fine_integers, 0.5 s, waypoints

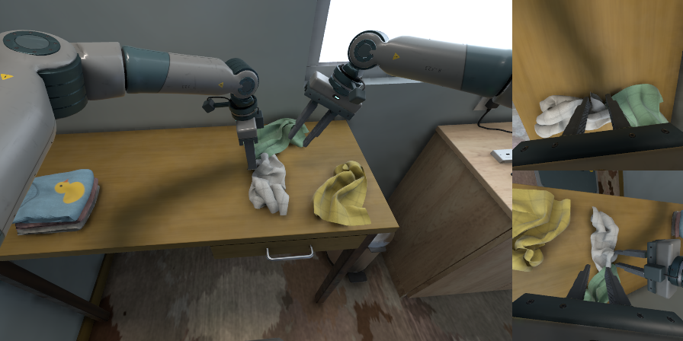R 640 -168 961, 0 44 -90, 26 86 43, 36. L 650 -36 877, -1 -9 -100, 100 3 -1, 40. Base. Head -5 49. Camera 135 -9 1419, 65 -5 -76, -8 -100 0
63972,-16791,96147,-3970,-29783,-6966,3561,65029,-3561,87737,21441,22133,-1068,3962,0,0,0,-809,8508

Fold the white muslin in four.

63976,-16751,96142,-3970,-29783,-6969,3561,64953,-3712,85487,21441,22121,-1054,3962,-8,8,-4,-824,8508
